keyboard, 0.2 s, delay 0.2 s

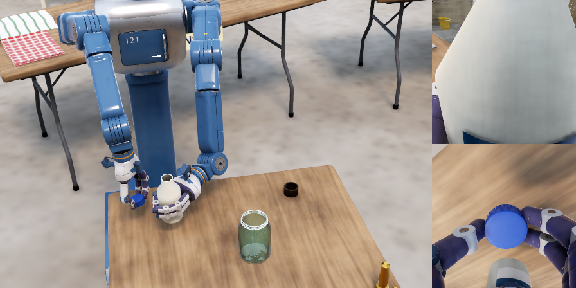R -274 1058 1324, 11 99 -2, 37 -2 93, 30, tips 0 -23 145, 12 24 146, -12 24 146. L -201 1038 1244, -62 10 -78, -78 -6 62, 0, tips 0 11 141, 12 -1 142, -12 -1 142. Camera 1149, -2 55 83, 100 4 0

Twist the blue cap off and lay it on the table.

R> a2 f23 w2 j1 x15 L> d23 r6 s9 i3 q4 j7 thumb 0 -1 -1 middle 0 -1 1
